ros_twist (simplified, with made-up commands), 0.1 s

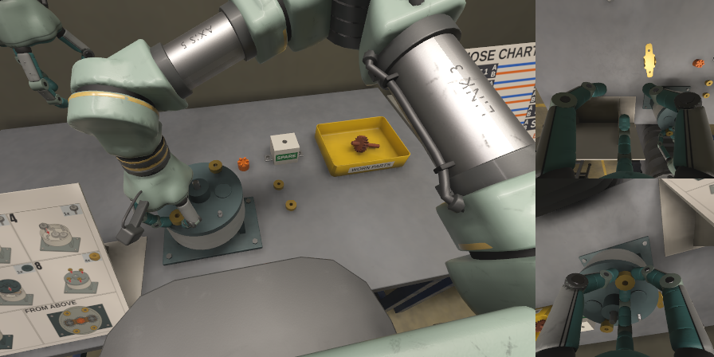R 354 99 166, 1 0 -100, 73 69 1, 21, tips 0 -18 146, 17 9 146, -15 9 146. L 589 274 290, 0 0 -100, 50 -87 0, 59, tips 0 37 147, 33 -19 147, -32 -19 147. Camera 100 -12 570, 60 -11 -79, -18 -98 0

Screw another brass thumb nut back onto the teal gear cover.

right_twist: {linear: {x: 0.000, y: 0.000, z: 0.000}, angular: {x: 0.04, y: -0.01, z: -1.96}}
right_gripper: {position: 0.006}
right_thumb: {thumb_x: 0.000, thumb_y: 0.001, thumb_z: -0.010}
right_index: {index_x: -0.006, index_y: 0.015, index_z: -0.001}
right_middle: {middle_x: 0.000, middle_y: 0.000, middle_z: 0.000}
left_twist: {linear: {x: 0.000, y: 0.000, z: 0.000}, angular: {x: 0.00, y: 0.00, z: 0.00}}
left_gripper: {position: 0.058}
left_thumb: {thumb_x: 0.000, thumb_y: 0.000, thumb_z: 0.000}
left_index: {index_x: 0.000, index_y: 0.000, index_z: 0.000}
left_middle: {middle_x: 0.000, middle_y: 0.000, middle_z: 0.000}
